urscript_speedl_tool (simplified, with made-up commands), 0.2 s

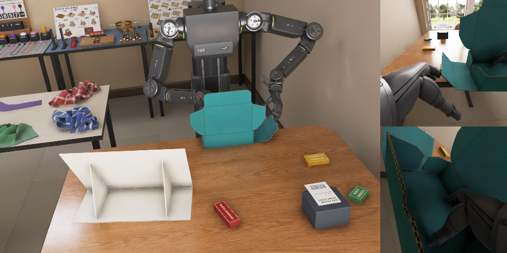R 78 903 1563, 1 100 -3, 61 -3 -79, 81, tips 13 -10 103, 17 89 104, 3 90 105, -11 90 102, -23 87 86. L 309 858 1686, -57 78 -25, -40 0 92, 81, tips 13 11 103, 16 -88 104, 3 -90 105, -11 -90 102, -24 -88 86. Base. Camera 1666, -4 47 88, 100 8 0

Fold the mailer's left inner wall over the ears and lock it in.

right: speedl(in_tool([0.000, 0.000, 0.000, 0.00, 0.00, 0.00]), a=5)
right: rq_move(27)
right: set_thumb([0.000, 0.000, 0.000])
right: set_index([0.000, 0.000, 0.000])
right: set_middle([0.000, 0.000, 0.000])
right: set_ring([0.000, 0.000, 0.000])
right: set_little([0.000, 0.000, 0.000])
left: speedl(in_tool([0.060, -0.026, -0.034, -0.15, -0.29, 0.89]), a=5)
left: rq_move(0)
left: set_thumb([0.000, 0.000, 0.000])
left: set_index([0.011, 0.006, 0.004])
left: set_middle([0.000, 0.000, 0.000])
left: set_ring([0.000, 0.000, 0.000])
left: set_little([0.000, 0.000, 0.000])
set_base([0.000, 0.000, 0.00])
